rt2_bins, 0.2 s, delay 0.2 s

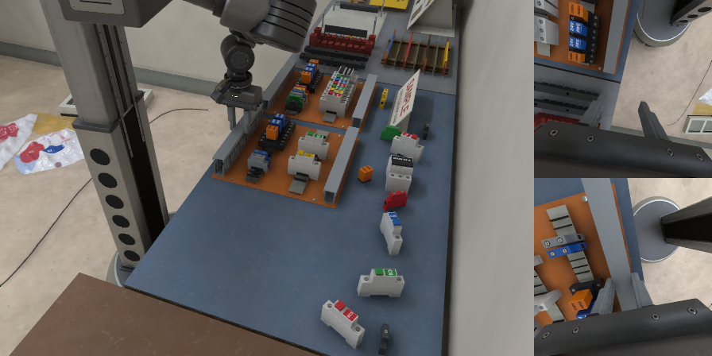R 285 -29 65, -1 0 -100, -99 13 1, 30. L 301 460 173, 0 0 -100, -99 13 0, 56. Base. Camera 558 -937 712, -16 73 -66, 98 22 1

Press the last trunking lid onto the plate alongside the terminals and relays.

0 128 128 122 128 128 128 213 128 128 128 128 128 128 125 128 128 128
